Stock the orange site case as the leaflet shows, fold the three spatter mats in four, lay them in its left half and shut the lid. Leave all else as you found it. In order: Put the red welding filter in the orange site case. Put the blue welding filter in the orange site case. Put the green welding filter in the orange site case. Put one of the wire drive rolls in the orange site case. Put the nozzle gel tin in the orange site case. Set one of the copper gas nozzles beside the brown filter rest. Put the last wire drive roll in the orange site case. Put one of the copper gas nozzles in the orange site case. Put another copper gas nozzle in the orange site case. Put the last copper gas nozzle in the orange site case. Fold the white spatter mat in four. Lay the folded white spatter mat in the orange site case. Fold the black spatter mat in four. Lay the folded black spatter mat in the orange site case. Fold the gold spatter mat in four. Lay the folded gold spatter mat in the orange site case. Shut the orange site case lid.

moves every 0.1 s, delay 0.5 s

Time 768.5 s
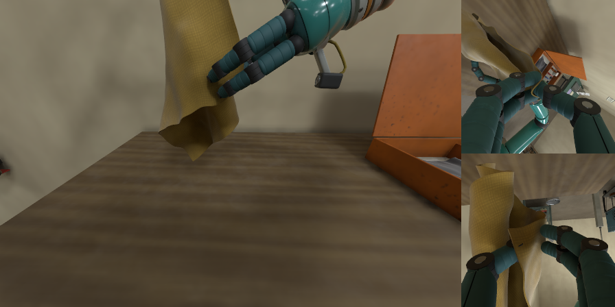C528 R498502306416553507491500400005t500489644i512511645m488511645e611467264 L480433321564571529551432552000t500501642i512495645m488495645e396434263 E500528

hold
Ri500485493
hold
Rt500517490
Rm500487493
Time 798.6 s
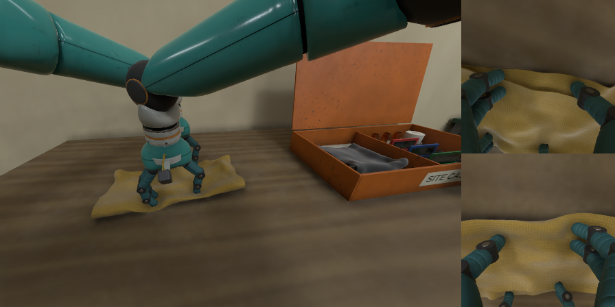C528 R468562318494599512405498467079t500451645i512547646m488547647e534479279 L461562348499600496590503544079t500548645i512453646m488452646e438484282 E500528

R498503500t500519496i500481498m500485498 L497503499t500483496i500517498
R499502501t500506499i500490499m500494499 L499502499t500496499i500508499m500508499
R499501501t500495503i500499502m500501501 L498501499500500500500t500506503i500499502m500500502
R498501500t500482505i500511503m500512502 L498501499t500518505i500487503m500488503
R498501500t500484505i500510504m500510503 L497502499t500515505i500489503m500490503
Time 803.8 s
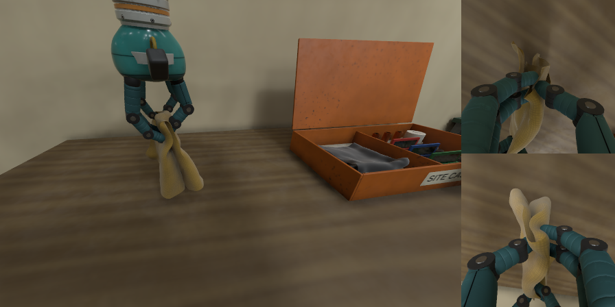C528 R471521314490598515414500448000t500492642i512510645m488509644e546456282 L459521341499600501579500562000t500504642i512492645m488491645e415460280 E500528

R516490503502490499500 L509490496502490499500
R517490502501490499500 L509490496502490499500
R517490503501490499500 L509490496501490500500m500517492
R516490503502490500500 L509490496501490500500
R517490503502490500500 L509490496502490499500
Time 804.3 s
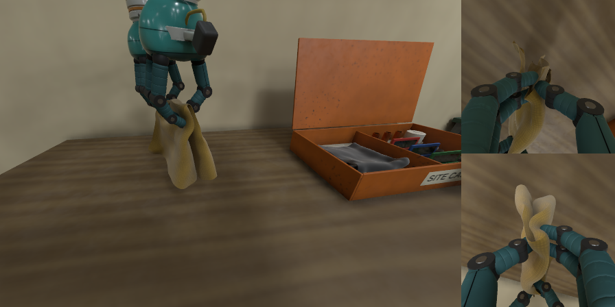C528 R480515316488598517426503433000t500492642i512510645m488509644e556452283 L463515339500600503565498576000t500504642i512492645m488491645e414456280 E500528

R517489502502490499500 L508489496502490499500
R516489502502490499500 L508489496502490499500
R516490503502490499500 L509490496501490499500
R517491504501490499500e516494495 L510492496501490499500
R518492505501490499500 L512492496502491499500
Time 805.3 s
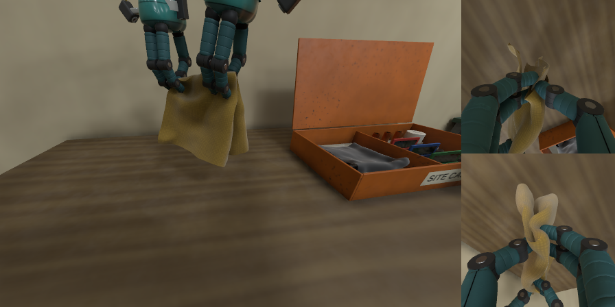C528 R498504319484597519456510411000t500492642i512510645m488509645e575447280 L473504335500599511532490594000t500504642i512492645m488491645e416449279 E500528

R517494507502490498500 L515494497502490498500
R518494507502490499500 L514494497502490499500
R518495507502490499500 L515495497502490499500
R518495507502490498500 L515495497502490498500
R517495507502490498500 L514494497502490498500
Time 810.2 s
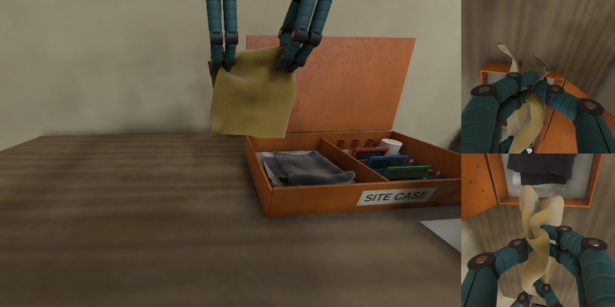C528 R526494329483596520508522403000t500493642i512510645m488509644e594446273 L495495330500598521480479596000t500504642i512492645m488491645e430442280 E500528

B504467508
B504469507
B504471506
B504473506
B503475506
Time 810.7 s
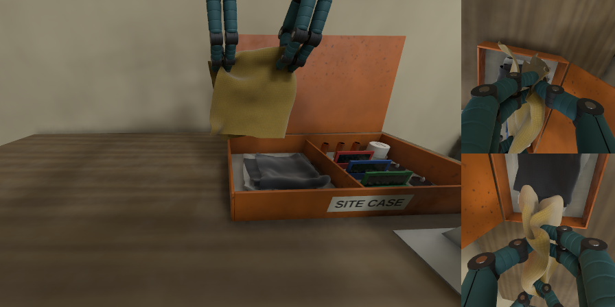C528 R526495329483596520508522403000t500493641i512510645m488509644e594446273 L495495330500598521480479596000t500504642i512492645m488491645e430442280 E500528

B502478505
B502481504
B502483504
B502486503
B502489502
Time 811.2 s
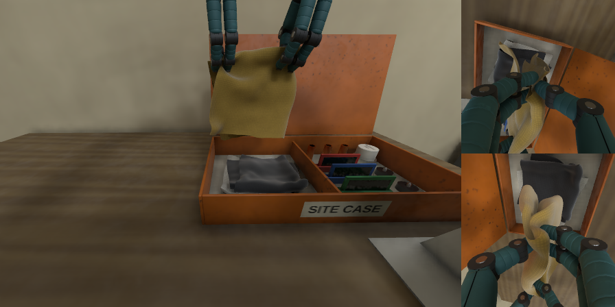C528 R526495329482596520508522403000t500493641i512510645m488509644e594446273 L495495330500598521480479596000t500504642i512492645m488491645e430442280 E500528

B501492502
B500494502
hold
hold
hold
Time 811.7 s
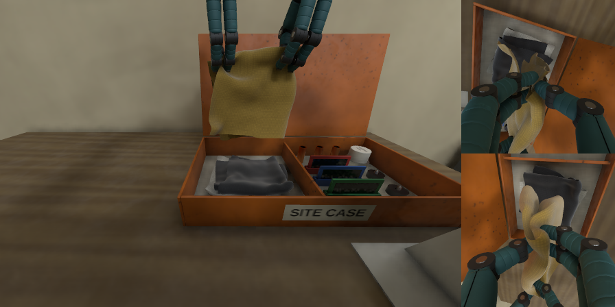C528 R526495329482596520508522403000t500493641i512510645m488509644e594446273 L495495330500598521480479596000t500504642i512492645m488491645e429442280 E500528

hold
hold
hold
hold
hold
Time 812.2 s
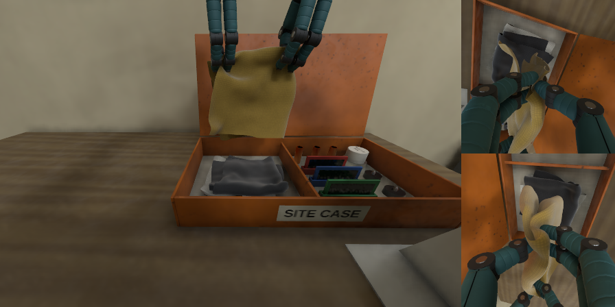C528 R526494329482596520508522403000t500493641i512510645m488509645e594446273 L495495330500598521480479596000t500504642i512492645m488491645e429442280 E500528

hold
hold
hold
hold
hold
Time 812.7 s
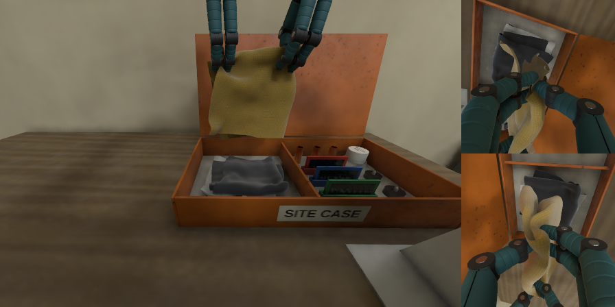C528 R526495329482596520508522403000t500493641i512510645m488509645e594446273 L495495330500598521480479596000t500504642i512492645m488491645e430442280 E500528

hold
hold
hold
R500501504501501500500 L500501505501501500500
R499503509502502500500 L499503510502502500500
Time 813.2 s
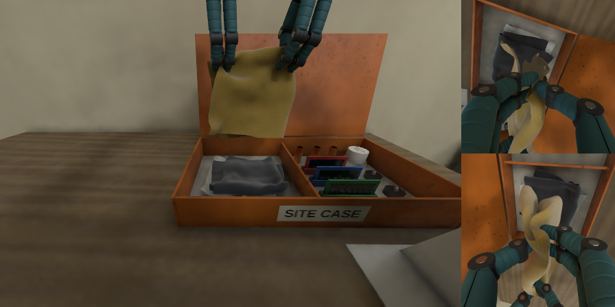C528 R526495329482596520508522403000t500493641i512510645m488509644e594446273 L495495330500598521480479596000t500504642i512492645m488491645e430442280 E500528

R498506514502503500500 L499506516502502500500
R498507518503503500500 L499507521503503500500
R499507520504504500500 L499507523503504500500
R498507519504504501500 L498507522504504500500
R498507519504504501500 L498507522504504500500m500517492
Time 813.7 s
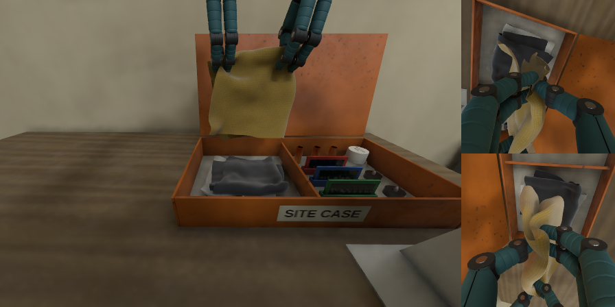C528 R526495330483596521508522403000t500493641i512510645m488509644e594446273 L495495331500598522480479596000t500504642i512492645m488491645e430443281 E500528

R498508519504504500500 L498507522504504500500
R498510518503504500500 L499508522504503501500
R499512516503504500500 L499511521504503501500i500516493
R500515513504504501500 L500514518504504500500
R499517511504504501500 L500516515504504500500t500482489
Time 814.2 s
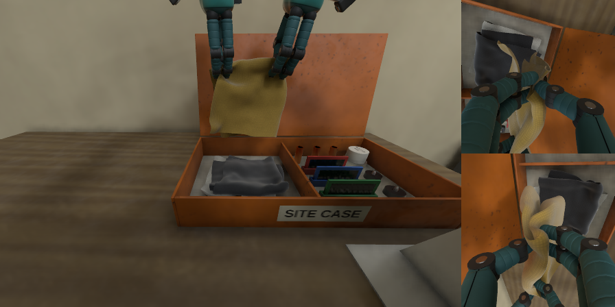C528 R525498339484595527502527404000t500492642i512509645m488509644e590448275 L495498341502596526486474596000t500504642i512492645m488491645e433446282 E500528

R499518510504504501500e497506502 L500518515504504500500
R499518510504504500500 L500519515504504501500m500517492
R500518509504504500500 L500519514503504501500
R500520507503504501500 L500520513503504501500
R500521505502503501500 L500521510503503500500
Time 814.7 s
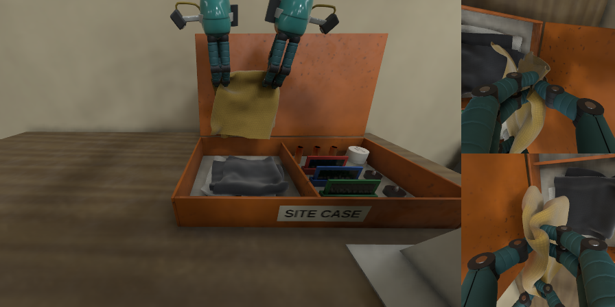C528 R524503348485593533495533406000t500492642i512509645m488509644e586452278 L494503352503595532492468595000t500505642i512493645m488492645e437451283 E500528

R500520502502503500500 L500521506503502500500
R500520500 L500522502502502500500
R499519497501501501500 L500522499501502500500
R500517493500501501500 L500519493499501500500
R501513488499500500500 L500513486
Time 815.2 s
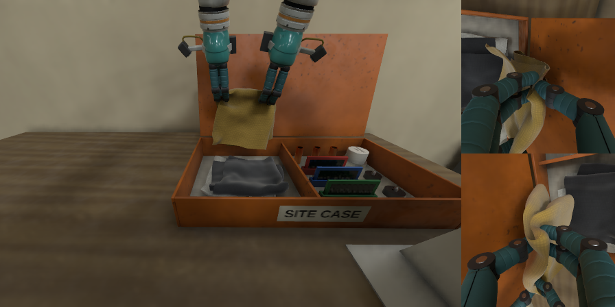C528 R524515354487590541487539409000t500492642i512509645m488509644e585457279 L494514361504593538501462593000t500505642i512493645m488492645e440458284 E500528

R500508483498499500500 L500508481498499500500
R501507480497498500500 L500506478497498500500
R501505480496498499500 L500505477496497500500
R501503480496497499500 L499503477496497500500
R501502479496496500500e509494497 L499502476496497500500
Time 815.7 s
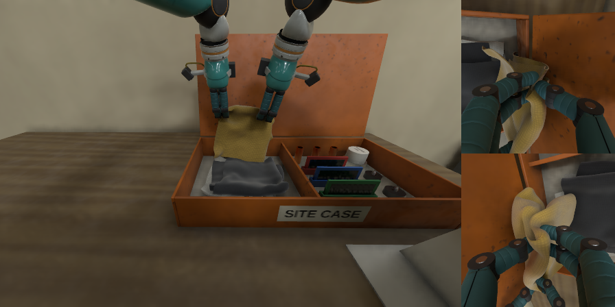C528 R523524354488590543484541410000t500492642i512509645m488509644e585463279 L494525362506592540504460592000t500505642i512493645m488492645e439464284 E500528

R501502479496496500500e509495496 L500502476496497499500
R501503480497497499500 L500504477496496499500
R500505480497497499500 L500504478497496500500
R501510481496496500500 L500509478497497500500
R501510483496496500500 L500510481497497500500
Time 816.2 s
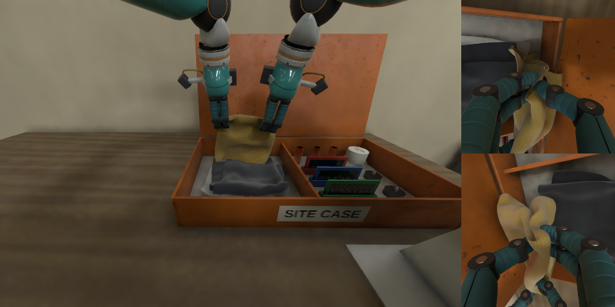C528 R524528343487592537487536408000t500492642i512509645m488509644e590463277 L494529349505594535501465594000t500505642i512493645m488492645e432463284 E500528

R500506490 L500506489
L500502496499499500500
hold
L500500500499500500500
hold
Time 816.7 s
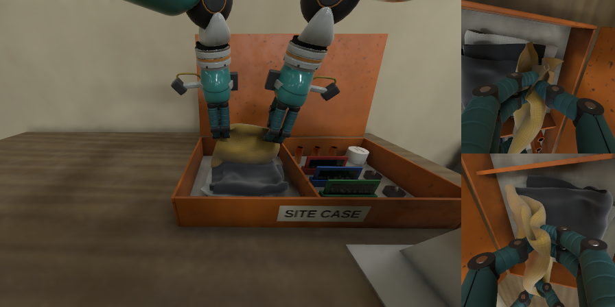C528 R524531332486594531494530405000t500492642i512509645m488509645e594462275 L494532337503595530494470595000t500505642i512493645m488492645e427462283 E500528

hold
hold
L500500500
R500500499
R499502497499499500500 L499502496499499500500
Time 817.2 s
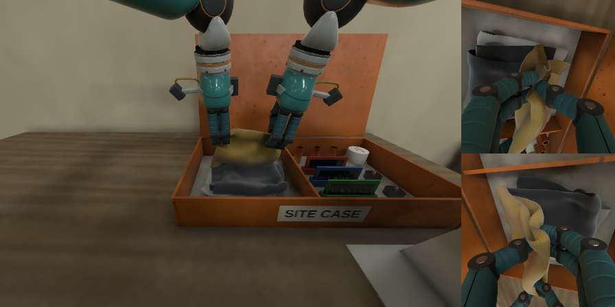C528 R524533329485595529495528404000t500492642i512509645m488510645e595463275 L494533334503596528492472596000t500505642i512493645m488492645e427463283 E500528

R498504494498498500500 L498504492498498500500
R497506490497497500500 L497506488497497500500
R497507488496497500500 L496507485496497500500
R497508487496496500500 L496508484496497500500
R497509488496496500500 L496508485496496500500
R497511489495496500500 L497510485495496500500
R498512489495496500500 L498511485495496500500
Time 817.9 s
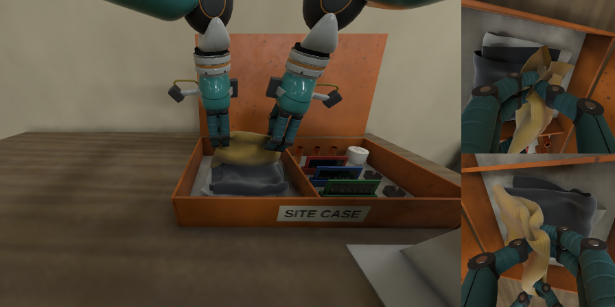C528 R523534327485595526497526404000t500492642i512509645m488510645e595463275 L494534331502597526491474596000t500505642i512493645m488492645e426463283 E500528

R499512490495497500500 L499512486495497500500
R499512491496497500500 L499512486495497500500
R499514492496497500500 L499514487496497500500
R499515493496497501500 L499515490496497500500t500481489
R499513495496498501500e498505501 L499514492496497500500
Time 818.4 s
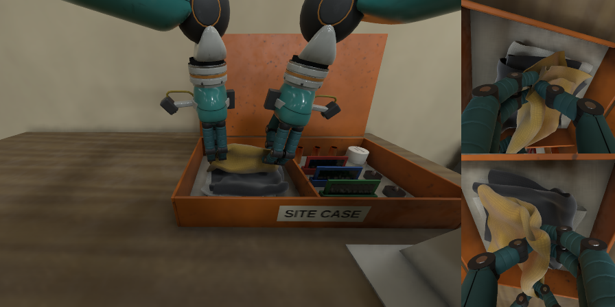C528 R522539321483597517504518402000t500493642i512509645m488510645e595466275 L492539323501598518484482597000t500505642i512493645m488492645e424465283 E500528

R500511497497498500500 L500512494497498500500
R500508498498498500500 L500510496498498500500
R500506498 L500507497i500516492m500518492
R500503499 L500504499499500500500
hold
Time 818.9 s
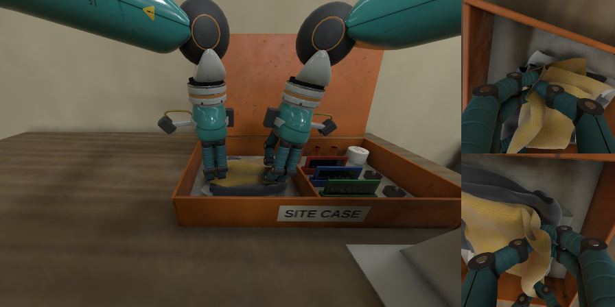C528 R521547316482598509510511401000t500493642i512510645m488510645e594470275 L491547316500599510479490597000t500505642i512493645m488492645e423469283 E500528

L500500500
hold
L500499500
R500495502 L500494502501500500500
R501488504501500500500 L500488505
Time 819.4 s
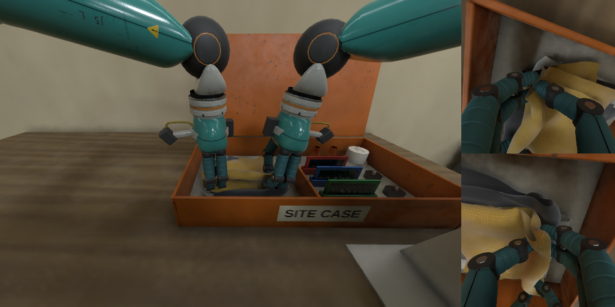C528 R521550315482598506512508401000t500493642i512510645m488510645e593472276 L491551315500600507476493597000t500505643i512493645m488492646e424472283 E500528

R501480507502501500500 L501481508502501500500m500518491
R501475509503502500500 L501476510503501500500e501483501
R501472510503502500500 L501473511503501500500
R501472509503501500500 L501473510503502500500
R501472507503501499500 L501473508
R500472504 L501473506502501500500
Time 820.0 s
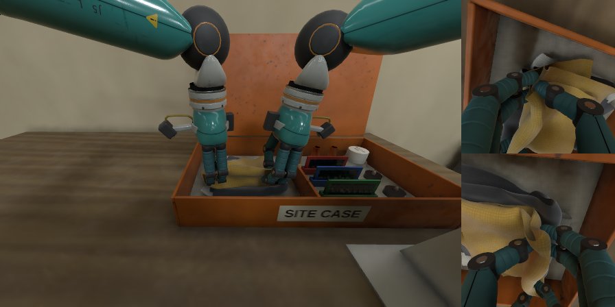C528 R521547316482598507511509401000t500493642i512510645m488510645e594471276 L491547316500600508477492597000t500505643i512493645m488492646e424470283 E500528

R500472501e501483498 L500472503
R500472499e502482497 L500471500
R500471498 L500471498
R500472496 L500473496
R499475491 L499475492
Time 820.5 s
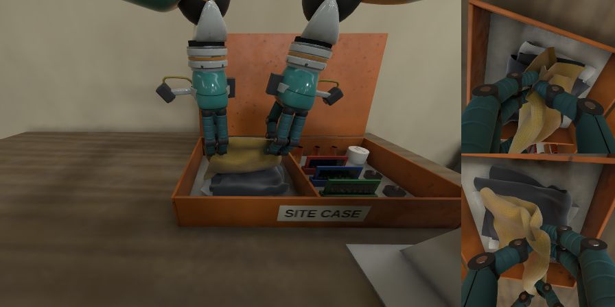C528 R522533320482598513509514401000t500493642i512510645m488510645e595463275 L492534321500599513479487597000t500505643i512493645m488492646e424462283 E500528

R498478486499500500500 L498477487499500500500
R498481481 L498480481498500500500
R498483478498500500500 L498482478
R498484476 L498484476498500500500
R497485477498500500500 L497485476
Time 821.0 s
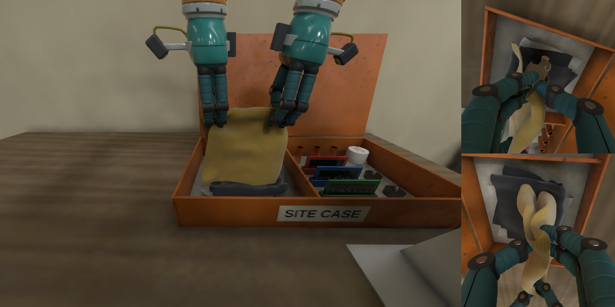C528 R522516319483598513509515401000t500493642i512510645m488510645e595455274 L492517320500599514480486597000t500505643i512493645m488492646e423454282 E500528

R497489475498500500500e504489495 L497488476498500500500
R498495475498500500500 L497494475
R499501473498500500500 L498501473498500501500
R499506472498500500500 L499506473498500501500
R499508473498500500500 L499508473498500500500
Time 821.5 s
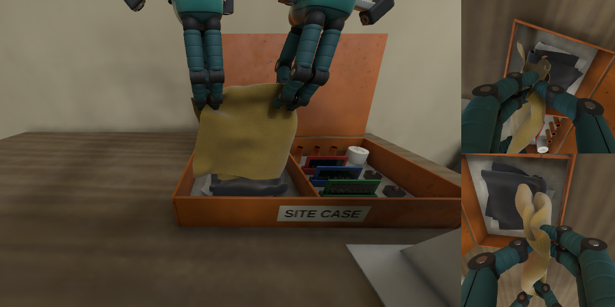C528 R521507308483598511508513401000t500493642i512510645m488510645e598449271 L490507309500599512480488597000t500505643i512493645m488492646e419448279 E500528

R499510475498500500500 L498509474498500500500
R499514483498500500500 L499514481498500500500
R499519492498499500500 L500519491497500500500
R500523501498499500500 L500523501e501510503
R500524509498500500500e498510504 L500524509
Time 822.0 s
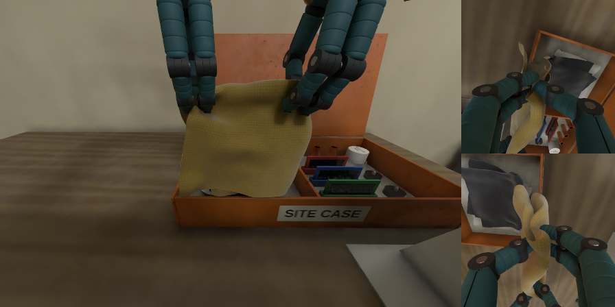C528 R519506294483598508508510401000t500493642i512510645m488510645e601446269 L489506295500600510480490597000t500505643i512493645m488492646e415445278 E500528

R501520517 L501520516499500500500
R502514522 L501515522
R502512525 L502513525499500499500
R502512527499500500500 L502511527
R502511528 L502511527
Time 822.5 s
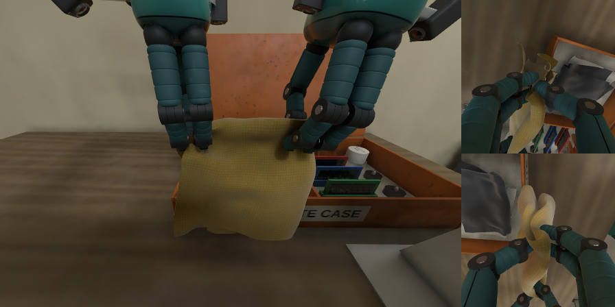C528 R519514288483598505509507401000t500493642i512510645m488510645e601451270 L489515289500600506480494598000t500505643i512493645m488492646e414449278 E500528

R502511527 L502511527500500500500
R502512526 L502512527
R501513525 L502513526
R502514525 L502514525500500500500
R502514523e491507505 L502514523
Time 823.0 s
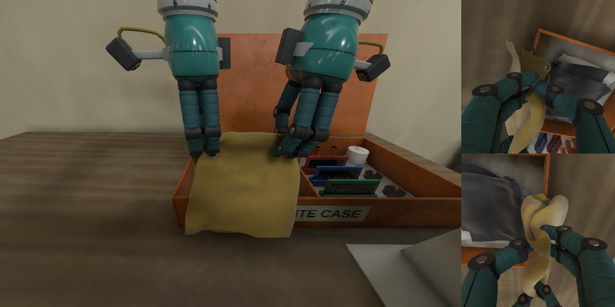C528 R520524301483598503508504400000t500493642i512510645m488510645e599456272 L490524302500600504480496598000t500505643i512493645m488492646e417455280 E500528

R501509515 L501509514
hold
L500500500
hold
hold
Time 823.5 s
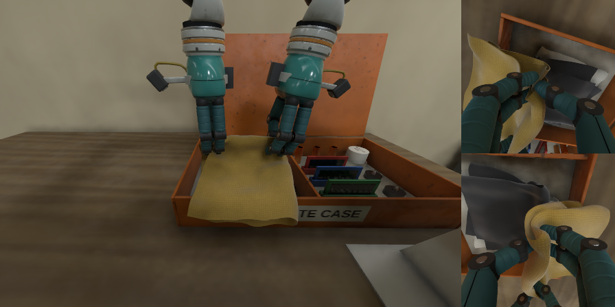C528 R521531315483599502508504400000t500493642i512510645m488510645e594462275 L491531316500600503480497598000t500505643i512493645m488492646e422460282 E500528

hold
hold
hold
hold
R500506511 L500506511
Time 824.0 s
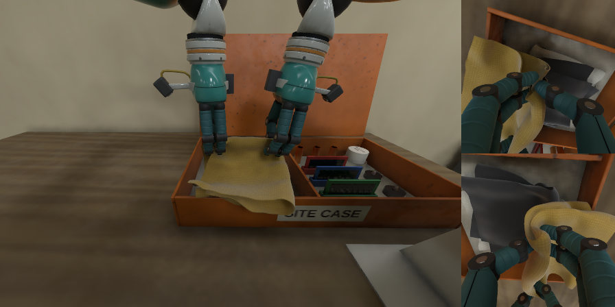C528 R521532318483598503508504400000t500493642i512510645m488510645e593462276 L491532318500600504480496598000t500505643i512493645m488492646e424462283 E500528

R501512521 L501513521
R501516525500500501500 L501517525
R501515526 L501515526501500500500
R501514525502500500500 L501514525502500500500
R500513525 L501513525
R500513525502500500500 L500513525502499500500
R500513526503500500500 L500513526503499500500
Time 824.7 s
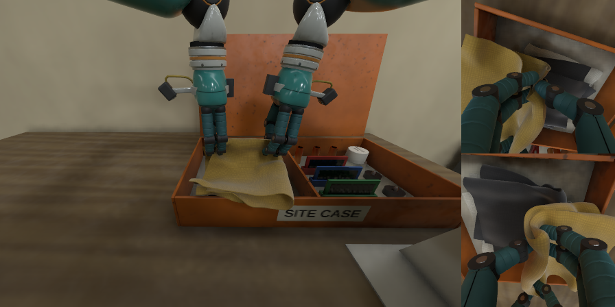C528 R522535322483599503508504400000t500493642i512510645m488510645e590465277 L491535322500600503480497598000t500505643i512493645m488492646e427464283 E500528

R499511527503500500500e480506505 L500512526503500500500
R499509526503500500500 L500510526503500500500
R500507524503500500500 L500508524503500500500
R500506520503500500500 L500506521503500500500
R500503515 L500504516
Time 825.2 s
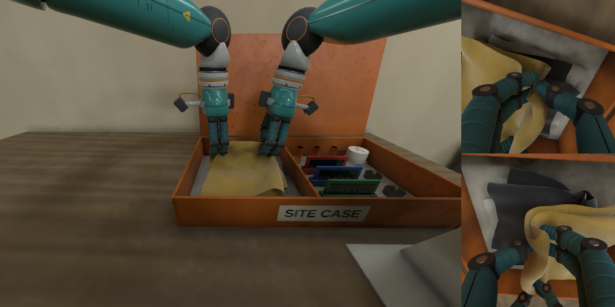C528 R522543336482598504508505401000t500493642i512510645m488510645e582471280 L492543336500600505480495598000t500505643i512493645m488492646e436470284 E500528

R500502511 L500502511502500500500
R500501506501500500500 L500501506
hold
hold
R500500500
